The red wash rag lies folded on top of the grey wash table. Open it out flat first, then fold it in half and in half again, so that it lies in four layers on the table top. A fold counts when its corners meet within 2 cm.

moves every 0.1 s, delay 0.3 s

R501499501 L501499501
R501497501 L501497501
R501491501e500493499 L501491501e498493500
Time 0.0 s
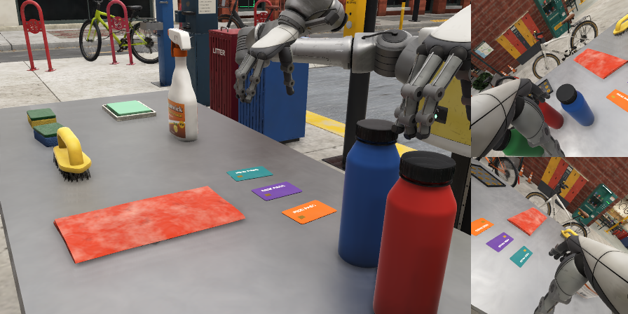C520 R519557504500600500413500451103t509490633i525612635m507613635r489613631e514543593 L563539392500600500587500550104t509510633i525388635m506387635r489387631e658533375

R500483501e500485500 L501483501e498484500
R501475501e500478500 L501475502e498477500
R501472501e500475499 L501471502e496475500
R501471501e500474498 L501470501e495475500
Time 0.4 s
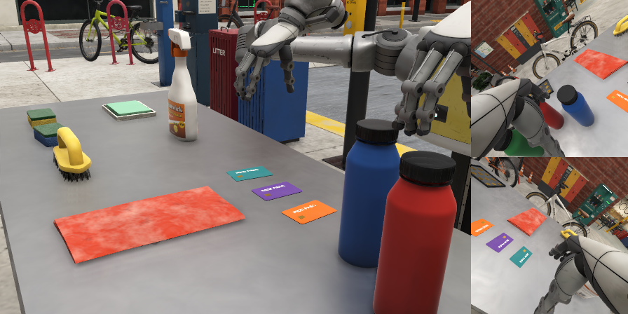C520 R519554504500600500413500451103t509490633i525612635m507613635r489613631e514542593 L563537392500600500587500550104t509510633i525388635m506387635r489387631e657532375

R500473501e500476499 L501473500e497477500
R501474501e500477499 L501475501e498477500
R501475501e500478499 L501476501e498477500
R501475501e500477499 L501475501e498477500
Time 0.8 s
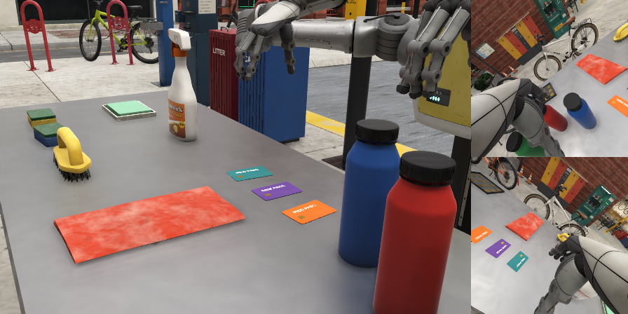C520 R519543504500600500413500451103t509490633i525612635m507613635r489613631e514532593 L563526392500600500587500550104t509510633i525388635m506387635r489387631e657522375

R501479501e500480500 L501478501e499479500
R501485501e500485501 L501485501e500483500
Re500493501 Le499492500
L500498501
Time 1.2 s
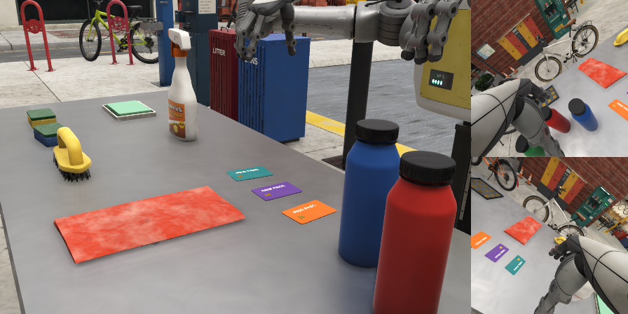C520 R519533504500600500413500451103t509490633i525612635m507613635r489613631e514522593 L563516392500600500587500550104t509510633i525388635m506387635r489387631e657512375

hold
hold
hold
Le500498500
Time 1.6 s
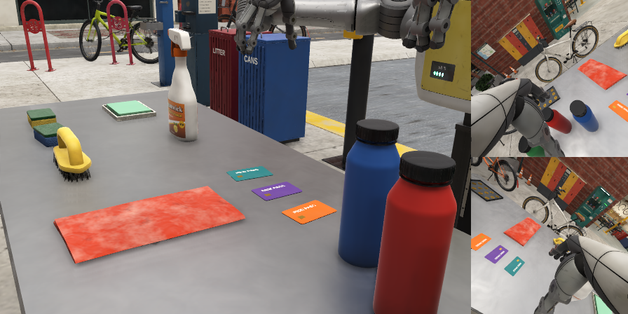C520 R519531504500600500413500450103t509490633i525612635m507613635r489613631e514517593 L563514392500600500587500550104t509510633i525388635m506387635r489387631e658507375

Le509485501
Le516472503
Le518467505
Le516466507
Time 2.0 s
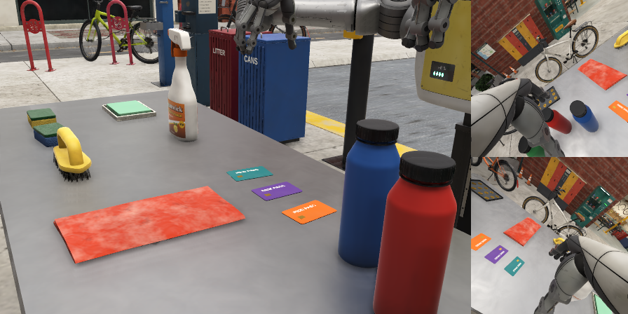C520 R519531504500600500413500451103t509490633i525612635m507613635r489613631e514517593 L563514392500600500587500550104t509510633i525388635m506387635r489387631e658507375

Le514470507
Le512472508
Le510474508
Le508475509
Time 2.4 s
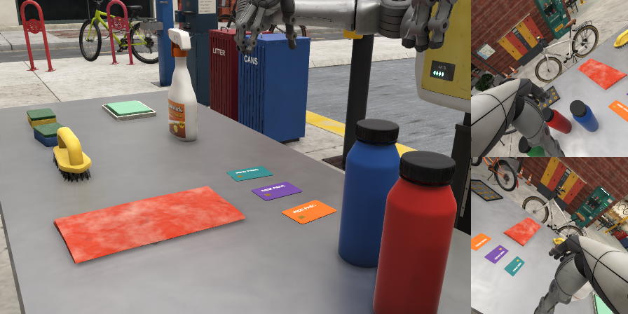C520 R519531504500600500413500451103t509490633i525612635m507613635r489613631e514517593 L563514392501600500587499550104t509510633i525388635m506387635r489387631e665494377

Le507477509
Le505478509
Le504478509
Le504478510
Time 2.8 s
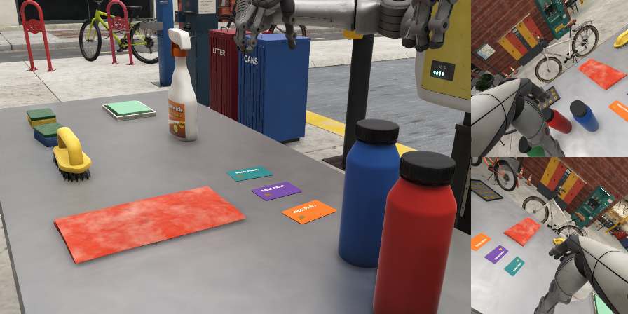C520 R519531504500600500413500450103t509490633i525612635m507613635r489613631e514517593 L563514392501600500587499550104t509510633i525388635m506387635r489387631e670483381

Le503478511
Le502479511
hold
hold
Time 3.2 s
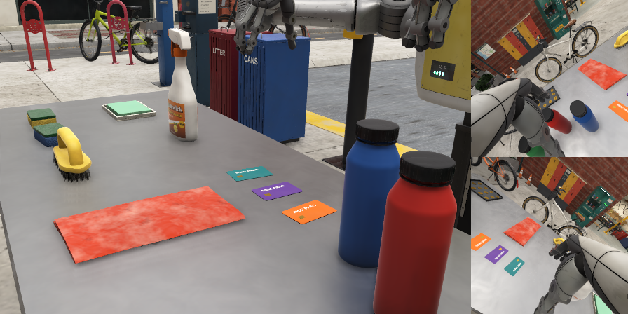C520 R519531504500600500413500451103t509490633i525612635m507613635r489613631e514517593 L563514392500600500587500550104t509510633i525388635m506387635r489387631e673474385

hold
R490507484500498500500t500502501i500498501m500498500r500498500e499493496
R479515468500496500500t501505501i500495501m500494500r500495500e498488489
R472519459500495500500t501506500i500492500m500491500r500492500e496496480
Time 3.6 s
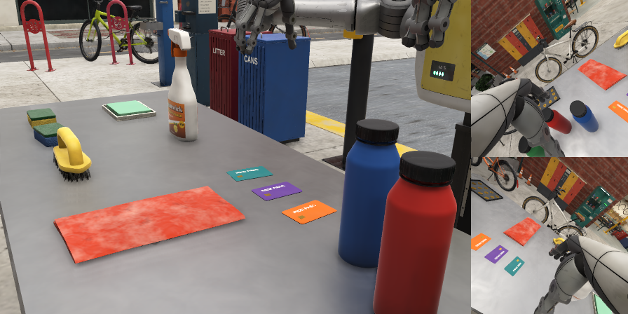C520 R519531504500600500413500450103t509490633i525612635m507613635r489613631e514517593 L563514392500600500587500550104t509510633i525388635m506387635r489387631e674468387

R472519458499495501500t501505500i500494499m500495500r500495500e495508474
R473520458499495501500t501504500i500499499m500495500r500495500e495516468 L501499501
R473520459499495501500t501503500i500500499e497518469
R473521459498495501500t500503500i500499500m500499500e498518468
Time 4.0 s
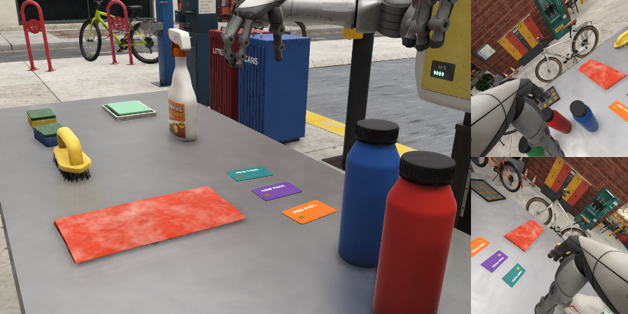C520 R510537491501600501416501446092t510496634i525603637m506605635r489606631e513514589 L563514392500600500587500550104t509510633i525388635m506387635r489387631e674469387

R473520459498495501500t500509501i500494500m500498500e500522467
R474521460499496501500t500501500i500499500m500499500e501520464
R474523460499496501500t500498500i500501500
R474524460499496501500m500501500
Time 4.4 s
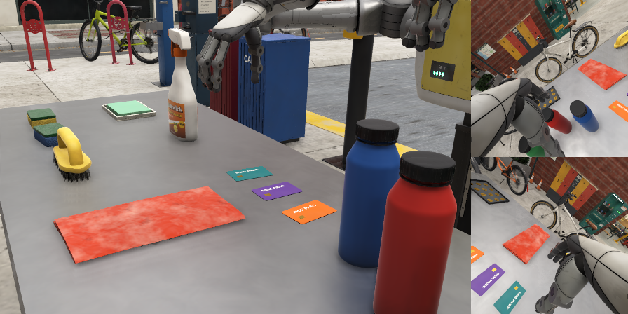C520 R499545474501600501420501440085t510500634i525602635m506602635r489603631e512520576 L563514392500600500587500550104t509510633i525388635m506387635r489387631e674469387

R474523460498496501500
R474524461498496501500
R474525461499497501500
R474526461499497501500
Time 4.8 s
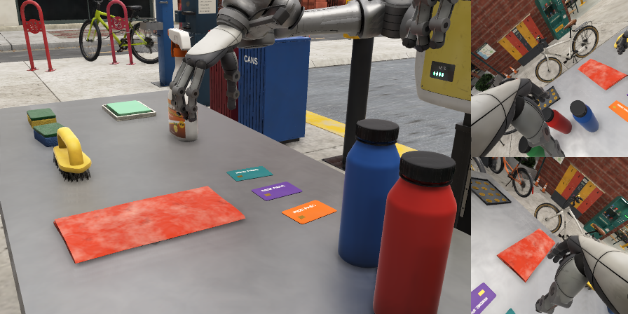C520 R488555457501600501423501436085t510500634i525602636m506602635r489603631e513526562 L563514392500600500587500550104t509510633i525388635m506387635r489387631e674469387

R475527462499497502500
R475528464
R476529465498498502500
R479530467
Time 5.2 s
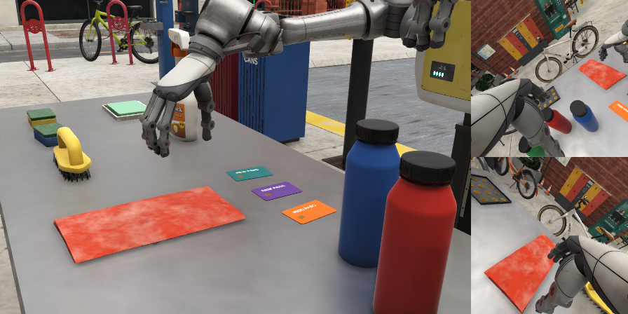C520 R477566441501600501427502432085t510500634i525602636m506602635r489603631e516530546 L563514392500600500587500550104t509510633i525388635m506387635r489387631e674469387

R481529470499499501500e534497439
R487520479e533493449
R494508491e520494472
Re508500491
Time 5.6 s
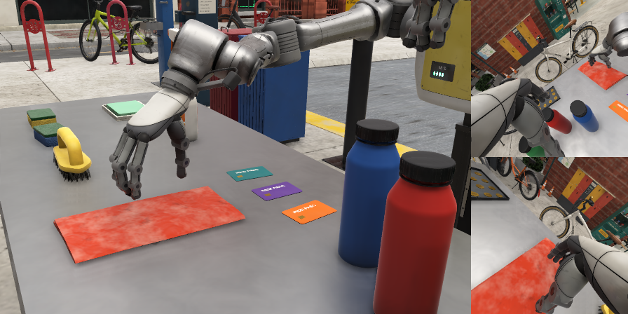C520 R467578426501600500428501430085t510500634i525602636m506602635r489603631e524532527 L563514392500600500587500550104t509510633i525388635m506387635r489387631e674469387

hold
hold
R502499502
hold
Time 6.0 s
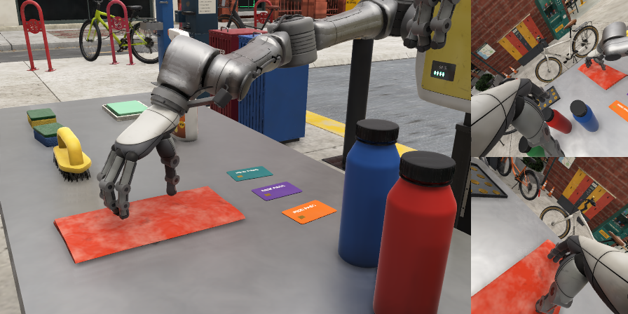C520 R464582422500600500429500430085t510500634i525602636m506602635r489603631e532530515 L563514392500600500587500550104t509510633i525388635m506387635r489387631e674468387

hold
R504500504500497500500
R505501506500495500500
R506502507499494500500
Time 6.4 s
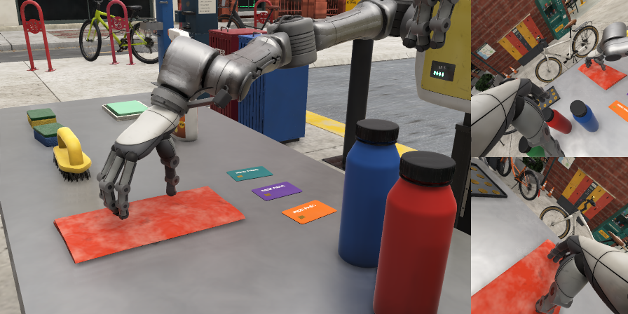C520 R464582422500600500429500430085t510500634i525602636m506602635r489603631e532530515 L563514391500600500587500550104t509510633i525388635m506387635r489387631e674469387

R505502506499493500500
R505502506500493500500
R506502505500494500500
R506502505500494500500
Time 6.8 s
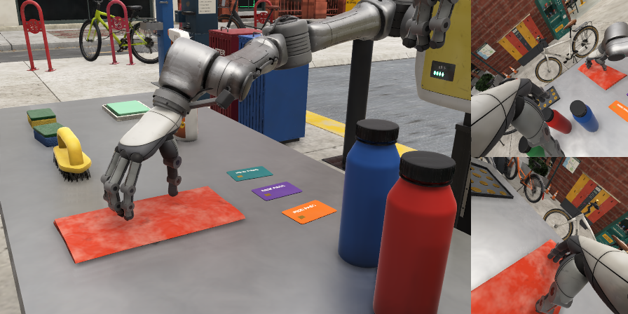C520 R465583423500600500433499425085t510500634i525602636m506602635r489603631e529531518 L563514392500600500587500550104t509510633i525388635m506387635r489387631e674468387

R504503504
R502504504
R502505503
R502505502
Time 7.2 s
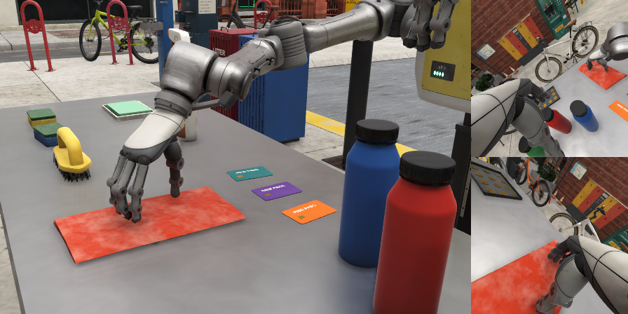C520 R467584424499600500441499420085t510500634i525602636m506602635r489603631e527533522 L563514392500600500587500550104t509510633i525388635m506387635r489387631e674469387

R501505502
R501505502
R501505502
R502505502
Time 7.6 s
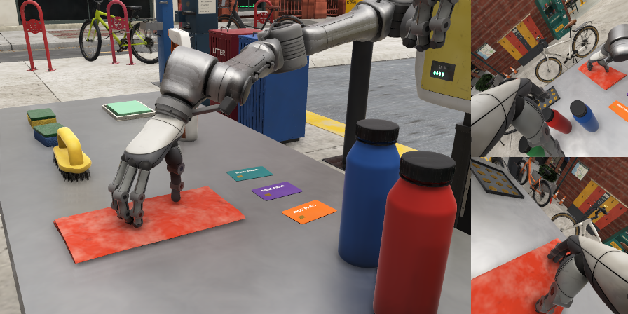C520 R467587424500600500441500419085t510500634i525602636m506602635r489603631e527534522 L563514392500600500587500550104t509510633i525388635m506387635r489387631e674469387

R501499502
hold
hold
hold
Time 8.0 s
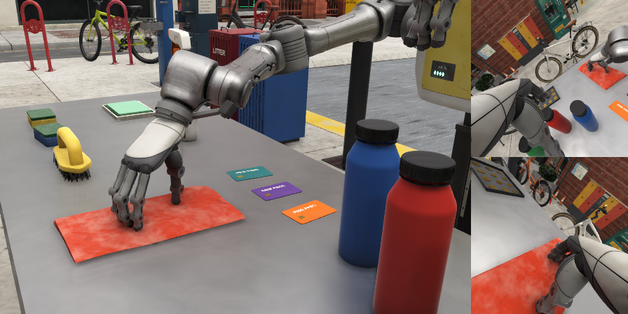C520 R467588425499600500441499420085t510500634i525602636m506602635r489603631e528535522 L564513392500600500587500550104t509510633i525388635m506387635r489387631e674468387

hold
Rt500501499
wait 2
Rt500501500
Ri501501499
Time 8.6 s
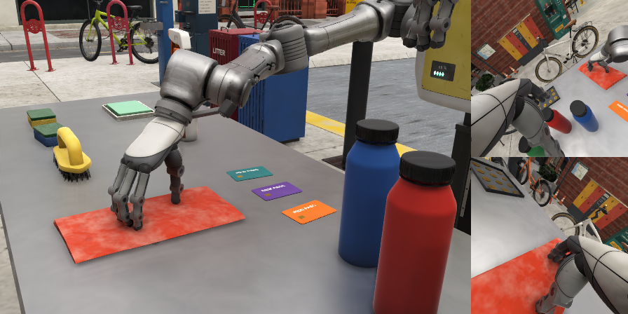C520 R467588424500600500441500420086t510500634i525601636m506602635r489603631e528535521 L563514392500600500587500550104t509510633i525388635m506387635r489387631e674469387

R502500503500504500500t500498501i501504500m500502501r500502500
R501501504500511500500t499494501i501508500m500507501r500506500
R501502505500517499500t499491500i500509500m500510500r500507500
R502502505500519499500t499491499i500508499m499510499r500505500
R503502505500520500500t499493498
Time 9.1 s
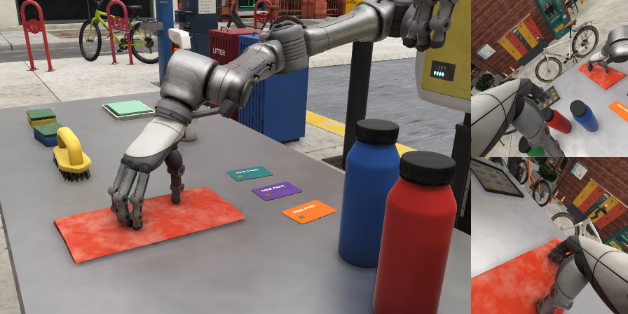C520 R467588425500600500439500421087t510500633i525603635m507603635r489603631e528535522 L563514392500600500587500550104t509510633i525388635m506387635r489387631e674469387

R503501506500520500500m499505499
R504501506500520500500i499500500
R504501507500520500500m499502500
R505501507501520500500i499499500m499500500
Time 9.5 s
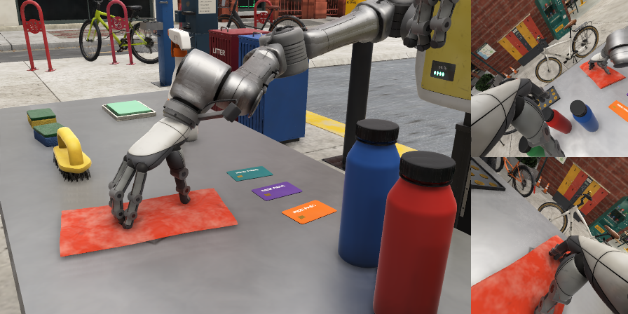C520 R468588426500600500422500438103t509491633i525613635m507612635r489610631e528537522 L564514392500600500587500550104t509510633i525388635m506387635r489387631e674469387

R506501507501520499500t500501500i500498500
R507500507500519499500t500506502m500498501r500497500
R507501508500520500500t500512503i500497501m500496501e509499488
R507501508501520500500t500511502
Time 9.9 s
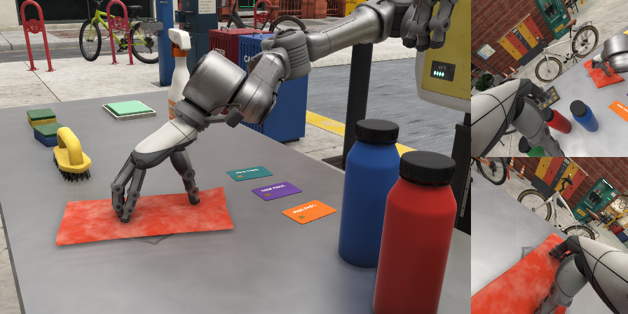C520 R469588427500600500408499461103t509489633i525613635m507614635r489610631e530538520 L563514392500600500587500550104t509510633i525388635m506387635r489387631e674469387

R508501508501520500500t500511502i500498501m499496501r500499500
R508502508500520499500t500508501
R509502509500520499500t499504500
R509502509500520500500t499500499i499500500m500499500r500499500
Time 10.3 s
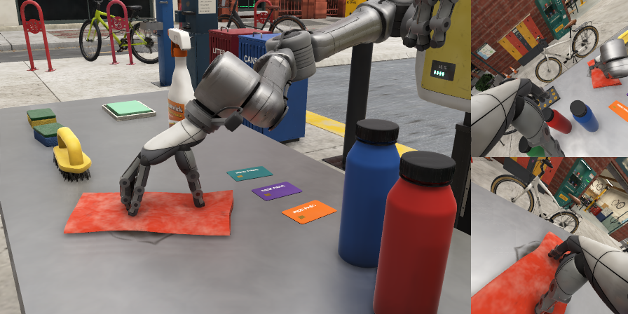C520 R471588430500600500401500487096t510498635i525608636m507611635r489608631e532538516 L563513392500600500587500550104t509510633i525388635m506387635r489387631e674468387

R510502509501520500500t499496499i500501500
R511502510501520500500t499494499r500498500
R512502510501520500500
R511502511500520500500t499495499i500501500
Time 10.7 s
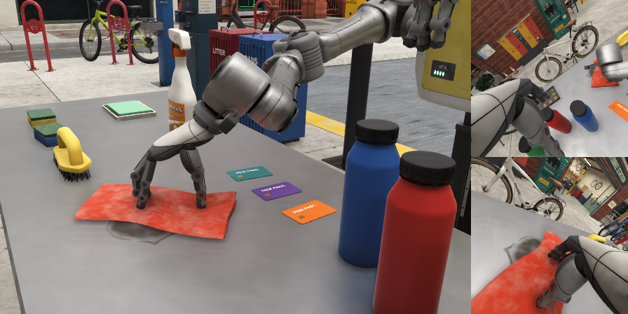C520 R474588432500600499401500514087t511505636i525607636m507610636r489607631e536538512 L563514392500600500587500550104t509510633i525388635m506387635r489387631e674468387

R512502511500520499500
R512502512500520499500t499496499m499500500
R513502512500520500500
R512502510501516500500
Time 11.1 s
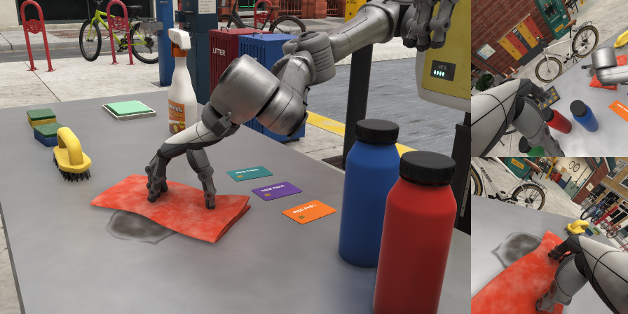C520 R477588435500600500409500541092t510501635i525608636m507610636r489605631e541538506 L563514392500600500587500550104t509510633i525388635m506387635r489387631e674468387

R508501508
R505494505t500498500
R502482504e495490503
R501478504e495488501
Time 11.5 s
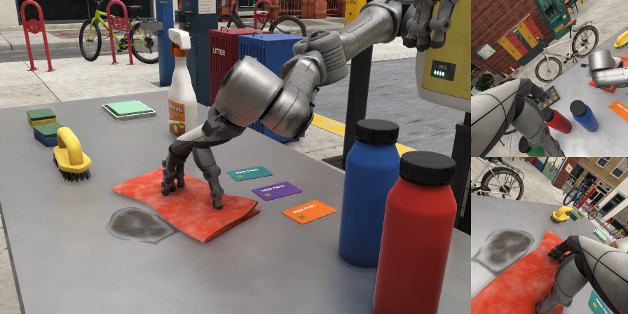C520 R481588438499600500422500563096t510498634i525609636m507611635r489605631e546537501 L563514392500600500587500550104t509510633i525388635m506387635r489387631e674468387

R502485504t499496500i500501500r500505500
hold
Rr500504500
R501499502
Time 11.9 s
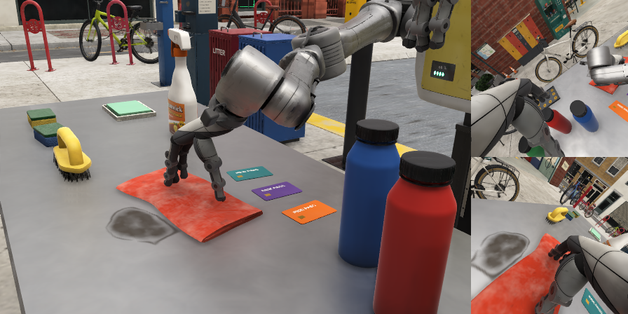C520 R481583439500600500423500564097t510496634i525609636m506610636r489605631e544534502 L563514392500600500587500550104t509510633i525388635m506387635r489387631e674468387

hold
hold
R502499504499500500500
hold
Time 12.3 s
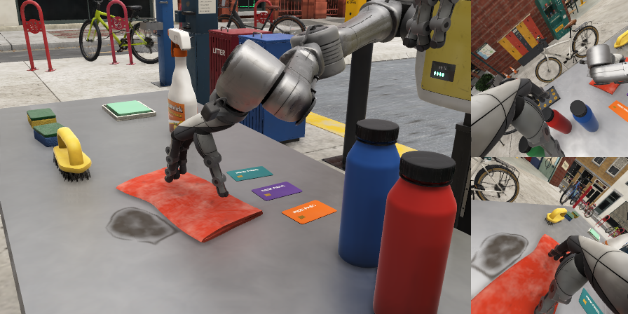C520 R482582439500600500423500564101t509493634i525609636m506610636r489610631e544534502 L563514392500600500587500550104t509510633i525388635m506387635r489387631e674469387

hold
hold
hold
R497491509500494500500t500501500i500502499m500499500r500499500 L488503518499498500500t500498500i500502500m500502500r500502500
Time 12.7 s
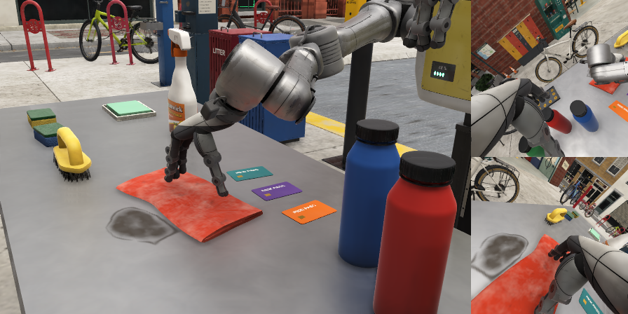C520 R482582439500600500423500564101t509492634i525609636m506610636r489610631e543534503 L563514392500600500587500550104t509510633i525388635m506387635r489387631e674469387

R493484516500487500500t501505500i500498500m500495500r500495500 L475506535499497500500t501495501i500505501m500505500r500505500
R489484522499483499500t501508500i500495499m500492500r500492500 L465508546499496499500t501492500i500508500m500508500r500508500e452485508
R490490521499482499500t502509500i500495499m500490500r500490500 L464508545499496499500t501491500i500509500m500510500r500510500e450485511
R493494517500482500500t502510500i500495498m500490500r500490500 L467510542499496499500t502490500i500510500m500511500r500510500e450488513
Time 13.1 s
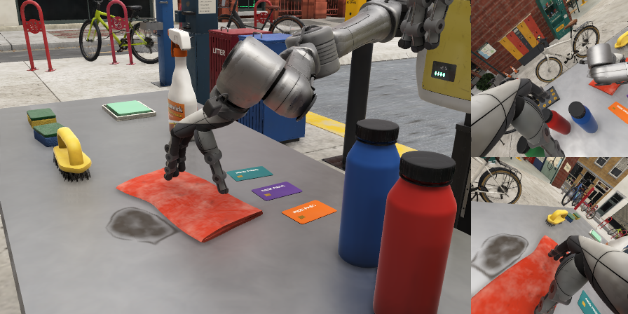C520 R481580440500600500420500560099t509493634i525608636m506610636r489610631e541535505 L561515395500600500586500551103t509508633i525390635m506389635r489388631e672468388

R494495514500482500500t502510500i500494499m500490500r500490500 L469512539499496500500t502490500i500509500m500511500r500510500e449491515
R494496513499482500500t502509500i500492500m500490500r500495500 L468513538499496500500t502490500i500510500m500510500r500510500
R493496515499482500500t501504500i500495500m500495500r500495500 L465513539499496500500t500496500i500501500m500501500r500506500
R493498516500482500500t501503500i500495500m500496500r500496500 L463515538499496500500t501485500i500507500m500504500r500505500
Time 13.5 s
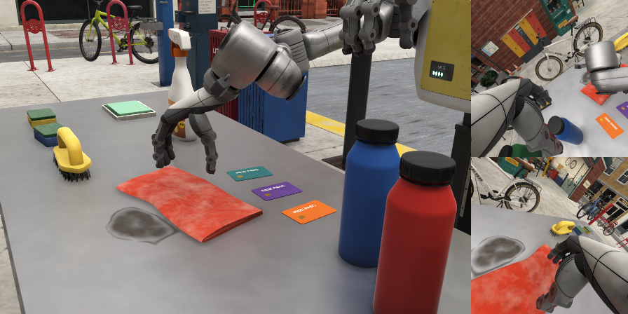C520 R477576447500600500408500538076t511506634i525600635m506597636r489597631e529538521 L546519413502600498583499556079t511497634i525402636m506402635r489401631e653462392

R493498515500482499500i500495500r500496500 L462517536499497500500t500498500i500502500r500502500e447502524
R493498514499482499500t500501500i500499500m500499500 L462521531499497500500t500499500i500504500m500505500r500502500e449506525
R494498513499482500500t500506500i500497500m500498500 L462524525499497500500m500502500
R494499514499482500500t500501500i500499500m501500500 L463529514
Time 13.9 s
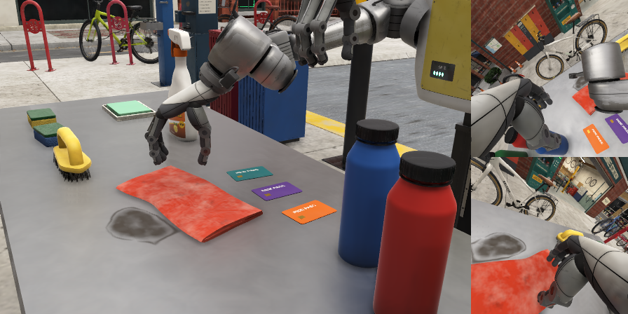C520 R474575453500600499401500513062t512512634i525592635m506589636r489590631e522540534 L532525427503600497579499561059t513484634i525410636m506408635r489409631e632460400

R493498513499482500500t500499500i500498500 L464534503499499501500
R493499513499482500500m500501500 L469540493
R494500512499482500500 L473543489e473531504
R494500513500483500500 L478545488e477531502
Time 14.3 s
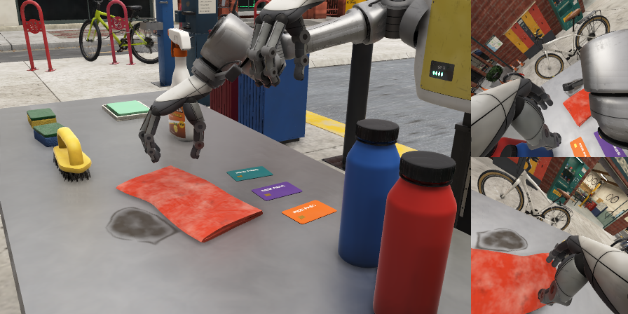C520 R471575458500600499401500487057t513515634i525589635m507588636r489589631e518541547 L516536436504600496577499563059t513486634i525412636m506411635r489411631e612464409

R494501513500483499500 L481546489e479533501
R494501513499482499500 L484549490500500501500e480536501
R494504513499482500500 L487551491e482538501
R494510513499483500500 L491551493e484537501
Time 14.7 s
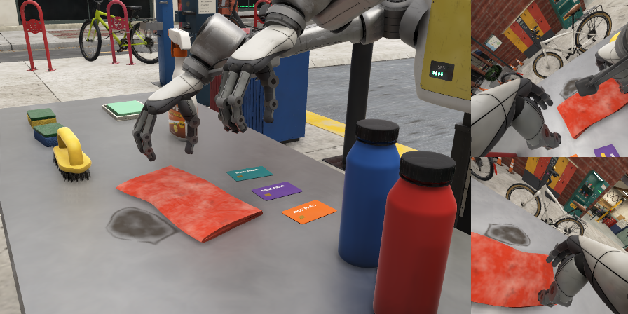C520 R468575463501600499407500463059t512513634i525588635m506589636r489589631e516541558 L504554432504600496577500564059t513486634i525412636m506411635r489411631e601475412

R495514511499484500500 L494548494
R497510507499490500500 L497531495
R500504503500496500500 L500512497
hold
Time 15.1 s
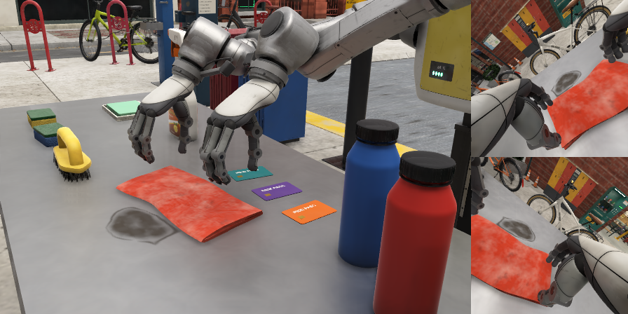C520 R465579468502600498419500441059t512513634i525588635m506589636r489589631e515541567 L499574430504600496577500564059t513486634i525412636m506411635r489411631e594488412

hold
hold
hold
hold
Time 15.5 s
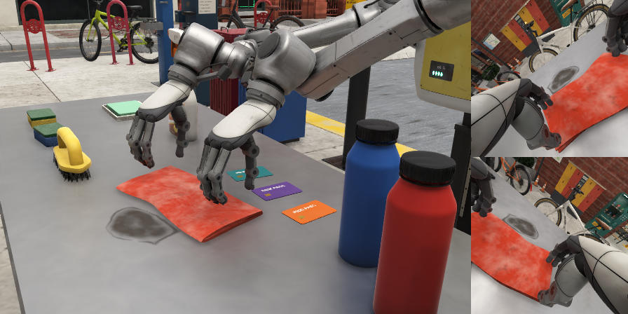C520 R464581469502600498424500436059t512513634i525588635m506589636r489589631e515542570 L498580429503600496577500564059t513486634i525412636m506411635r489411631e592494412

R502498500 L502499499
hold
hold
hold
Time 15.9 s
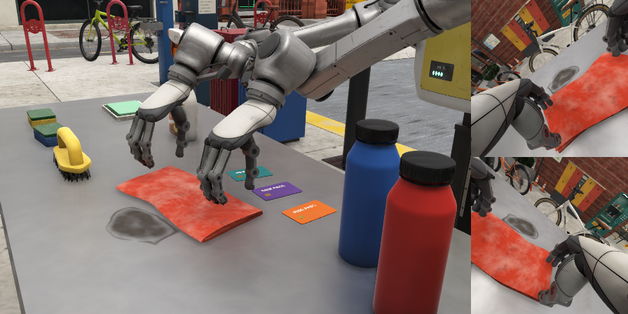C520 R464581469502600498423500436059t512513634i525588635m506589636r489589631e515542570 L498580429503600496577500564059t513486634i525412636m506411635r489411631e592494412

R503507498501494501500 L502506499502497502500
R504514496502489502500e500501496 L502514497504495504500
R503517496502491501500 L502517497504496503500
R501513498500496501500 L501514498
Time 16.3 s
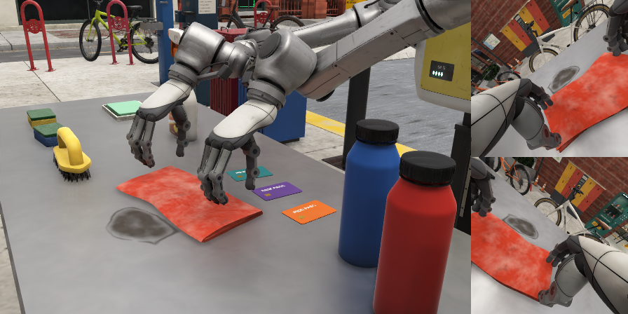C520 R465581469502600498424500435059t512513634i525588635m506589636r489589631e515542570 L498580428503600496577500564059t513486634i525412636m506411635r489411631e593494412

R502510500 L501510500
R502507501 L502507501
hold
hold
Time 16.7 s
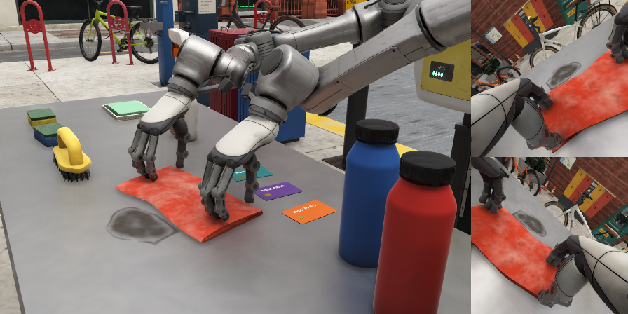C520 R465587468500600500431500428059t512513634i525588635m506589636r489589631e515543570 L498587428500600500574500567059t513486634i525412636m506411635r489411631e593499410

R501502501501500499500
Lt500501500m500501500
hold
Rt500502500i500498500m500498500r500498500 Lt500499500i500502500m500502500r500502500
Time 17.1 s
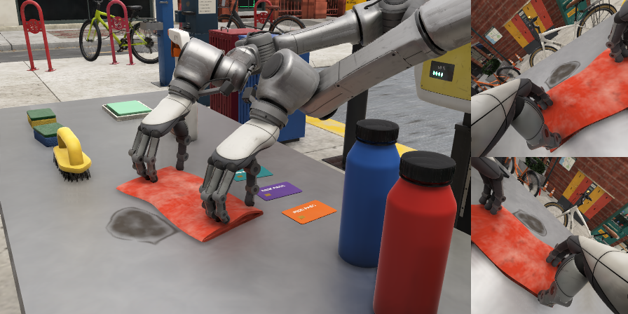C520 R465588468499600499431499428059t512513634i525589635m506589635r489589631e515544570 L498588428500600500574500567059t513486634i525411636m506411635r489411631e593501410

R501502500t501505500i500495500m500495500r500495500 L500501499500499500500t501495500i500505500m500505500r500505500
R500502499r500495500 L499501498r500505500
R500502499t501505500i500495500m500495500r500495500 L499500498i500505500m500505500r500505500
R500502499t501504500i500495500m500495500r500495500 L500500498t501496500i500505500m500505500r500505500
R500502499t501504500i500495500m500495500r500495500 L500500498i500506500m500505500r500505500
